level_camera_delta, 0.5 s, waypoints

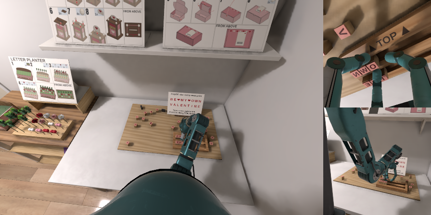R 152 730 368, -2 99 -11, 40 -9 -91, 31, tips 0 -23 152, 22 13 152, -20 11 152. Base. Camera 785, 0 76 64, 100 0 0

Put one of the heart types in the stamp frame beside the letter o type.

R460470520501473501501i500500500m500500500 B500500500
